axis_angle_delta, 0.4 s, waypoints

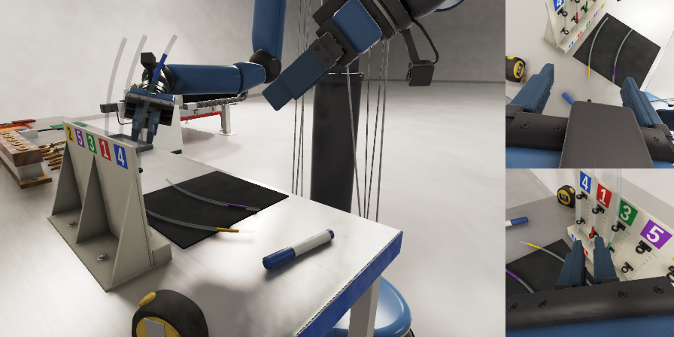R 511 -431 1011, 90 21 -38, 32 -91 26, 16. L 628 -159 1094, -16 -75 -64, -98 21 0, 94. Base. Camera 1044 -150 1133, -93 -13 -33, -13 99 -3

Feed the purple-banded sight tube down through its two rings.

right position: -3.4 2.6 -3.0; rotation: -0.43 0.83 0.35 25.2
left position: 0.0 0.0 -0.1
base: 0.0 0.0 0.0
